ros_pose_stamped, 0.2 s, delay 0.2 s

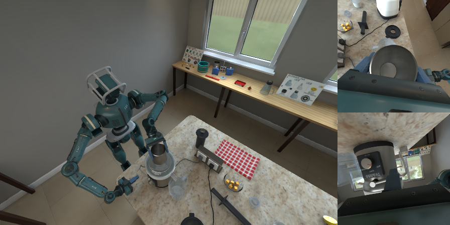R 504 -189 118, 0 96 -29, -100 0 0, 0. L 605 -32 363, 64 -23 -73, -34 -94 0, 93. Base. Camera 973 -313 1161, -51 51 -69, 73 68 -3
right_pose: {position: {x: 0.5039, y: -0.1889, z: 0.1180}, orientation: {x: -0.569, y: 0.567, z: 0.420, w: 0.422}}
right_gripper: {position: 0.0000}
left_pose: {position: {x: 0.6050, y: -0.0325, z: 0.3629}, orientation: {x: 0.916, y: -0.159, z: 0.362, w: 0.063}}
left_gripper: {position: 0.0933}
base: {forward: 0.0000, left: 0.0000, turn_left: 0.000}

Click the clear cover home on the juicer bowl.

right_pose: {position: {x: 0.5037, y: -0.1888, z: 0.1183}, orientation: {x: -0.569, y: 0.567, z: 0.420, w: 0.423}}
left_pose: {position: {x: 0.6036, y: -0.0312, z: 0.3436}, orientation: {x: 0.916, y: -0.159, z: 0.362, w: 0.062}}
left_gripper: {position: 0.0833}
base: {forward: -0.0002, left: 0.0001, turn_left: 0.000}
